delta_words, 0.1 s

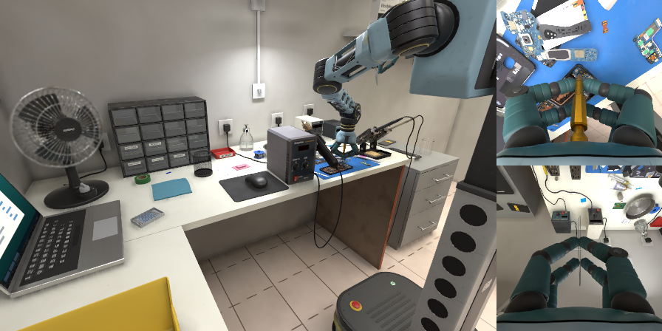R 583 45 1210, -27 82 51, -89 0 -47, 0, tips 19 -7 130, 19 6 130, -19 9 130, -19 -7 131. L 427 427 1079, 0 100 0, 95 0 -31, 4, tips 19 10 108, 19 -10 109, -19 -5 107, -19 6 107. Base. Camera 1214, -1 39 92, 100 2 0

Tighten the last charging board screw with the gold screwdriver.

R right 0t500502499i500497499m500496498r500504498 L left 11 down 2 away 8 cw 38 close 4t500496497i500508494m500505496r500495496 B500500500
